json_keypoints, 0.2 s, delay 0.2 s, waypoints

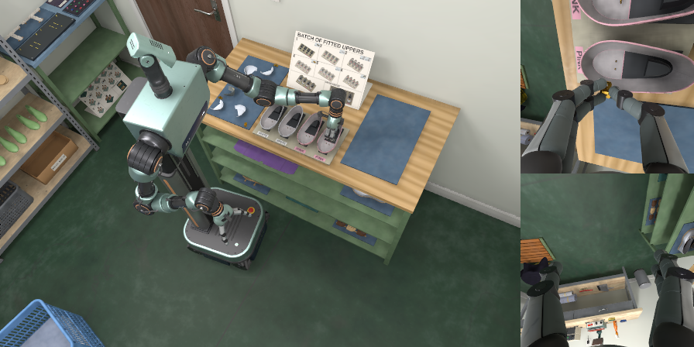R 366 -255 164, 36 0 -93, 26 96 10, 126, tips 0 -75 146, 12 74 147, -12 74 147. L 602 328 106, -4 -17 -98, 16 97 -18, 2, tips 0 11 145, 12 -9 147, -12 -9 147. Base. Camera 893 -736 1726, -29 41 -86, 92 36 -14
{"right": {"points": [322.1, -255.2, 275.5, 346.7, -325.5, 156.4, 384.6, -185.1, 171.1], "thumb": [0.0, -74.9, 145.6], "index": [11.5, 73.6, 146.7], "middle": [-11.5, 73.6, 146.7]}, "left": {"points": [606.8, 348.9, 223.9, 603.9, 339.2, 103.8, 600.2, 317.4, 107.8], "thumb": [0.0, 10.7, 145.1], "index": [11.5, -8.8, 146.9], "middle": [-11.5, -9.0, 147.0]}, "base": [0.0, 0.0, 0.000]}

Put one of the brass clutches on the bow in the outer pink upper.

{"right": {"points": [316.9, -253.0, 277.5, 342.1, -323.6, 158.7, 379.9, -183.2, 173.1]}, "left": {"points": [601.1, 351.6, 226.2, 598.7, 340.1, 106.4, 595.5, 320.7, 110.0], "thumb": [0.0, 6.3, 143.6], "index": [11.5, -1.1, 143.1], "middle": [-11.5, -3.7, 144.8]}, "base": [-2.9, 0.0, 0.001]}
